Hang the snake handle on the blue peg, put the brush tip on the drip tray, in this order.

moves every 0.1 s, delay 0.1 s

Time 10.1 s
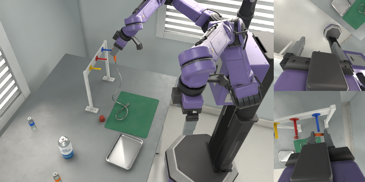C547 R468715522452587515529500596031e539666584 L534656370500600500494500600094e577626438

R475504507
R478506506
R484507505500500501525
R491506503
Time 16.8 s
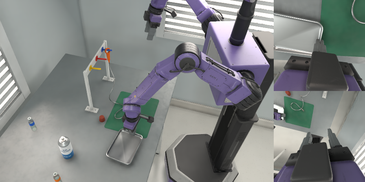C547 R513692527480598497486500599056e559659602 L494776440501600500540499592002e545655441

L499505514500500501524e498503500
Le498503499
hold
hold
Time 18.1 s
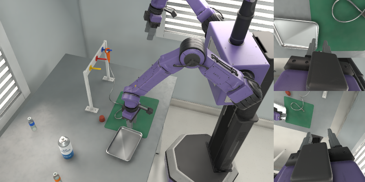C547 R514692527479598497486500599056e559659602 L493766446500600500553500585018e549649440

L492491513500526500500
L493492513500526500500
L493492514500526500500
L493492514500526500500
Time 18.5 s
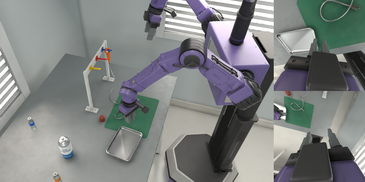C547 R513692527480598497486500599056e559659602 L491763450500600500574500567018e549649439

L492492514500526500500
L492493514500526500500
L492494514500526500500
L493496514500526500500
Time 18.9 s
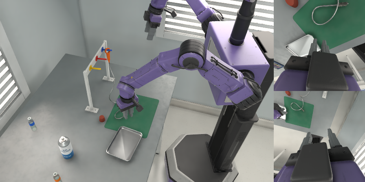C547 R513692527480598497486500599056e559659602 L488761455500600500590500543018e548650438

L493497514500526500500
L493498514500526500500
L492499515500526501500
L492501515500526500500
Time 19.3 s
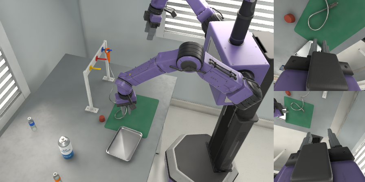C547 R513692527480598497486500599056e559659602 L486760459501600500599500516018e547652437

L492502515500526501500
L492504515500525500500
L492505515500526500500
L492506515500526500500
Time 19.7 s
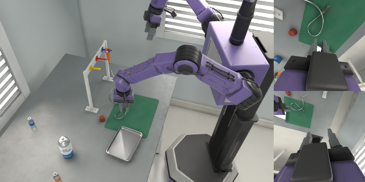C547 R513692527480598497486500599056e559659602 L483761464500600500599500488018e544656437

L492508516501526500500
L492509516501526500500
L491510516501526500500
L491510516500526501500
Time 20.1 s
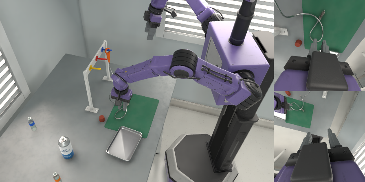C547 R513692527479598497486500599056e559659602 L481764469501600500592499460018e542661437

L491511516500525501500
L492510516500525501500
L493510515500524500500
L494508513500520500500
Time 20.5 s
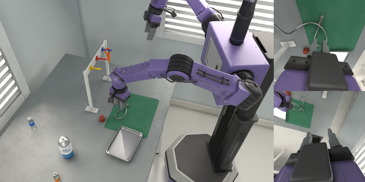C547 R513692527480598497486500599056e559659602 L478767474500600500578500437018e539667438

L495506509500515500500
L497504506
hold
hold
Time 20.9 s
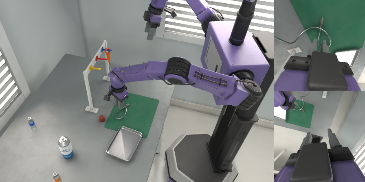C547 R513692527480598497486500599056e559659602 L477769476500600500569500428018e538670439

L500500500500501500500
hold
hold
L499508501
L499516501
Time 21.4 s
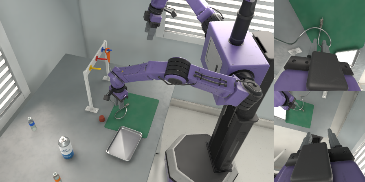C547 R513692527480598497486500599056e559659602 L477769476500600500568500427018e538671439

L499522502
L499524501
L499521501
L499517501
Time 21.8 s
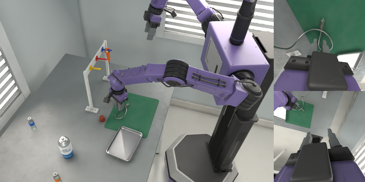C547 R513692527480598497486500599056e559659602 L476775477501600500568499427018e537676440

L500511501
L500506500
hold
L500501500500500501482
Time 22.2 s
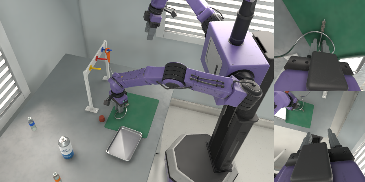C547 R513692527480598497486500599056e559659602 L476779477500600500568500427018e537678441

hold
hold
hold
hold
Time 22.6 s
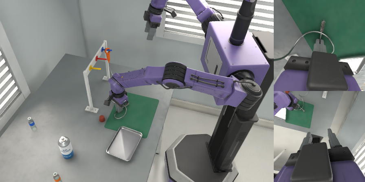C547 R513692527480598497486500599056e559659602 L476779477500600500568500427002e537678441

hold
L503498495497498501500
L506495490494496502500
L509493484489493504500
L511490480487491505500
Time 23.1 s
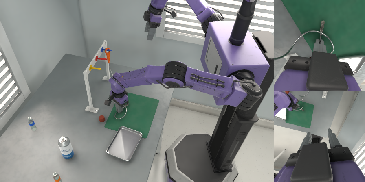C547 R513692527480598497486500599056e559659602 L477778475498600496570499429002e538675442

L511490478485488505500e508481512
L510490477485487505500e507484508
L508492477486485505500e505490506
L505492479487484505500e504493504
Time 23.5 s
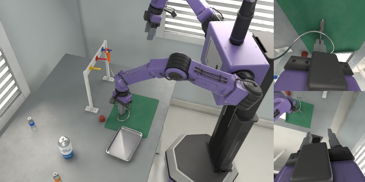C547 R513692527480598497486500599056e559659602 L480775469494598481579493439002e540669445

L503494481489483505500e502498503
L501494483490483505500e500501501
L500496485492482505500e498504499
L499496486493482505500e497506497
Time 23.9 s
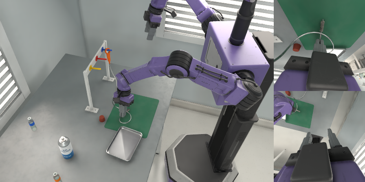C547 R513692527480598497486500599056e559659602 L481773463494595468589491455002e540669446

L498497487494481505500e496508495
L498497488495481505500e496508494
L498498489496480505500e496508493
L499498491497480505500e497507495
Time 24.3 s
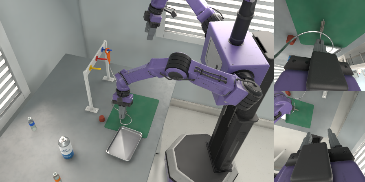C547 R513692527480598497486500599056e559659602 L481772459496592461596493475002e539671444

L499497492498479505500
L500497493500479505500
L501497494501477506500
L502497495502477506500
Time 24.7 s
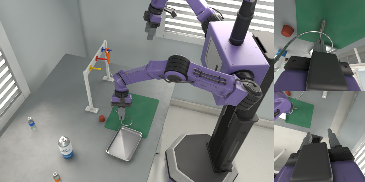C547 R513692527480598497486500599056e559659602 L480772456500591459600499497002e539672443

L502497497502479506500
L502497498502482505500
hold
hold
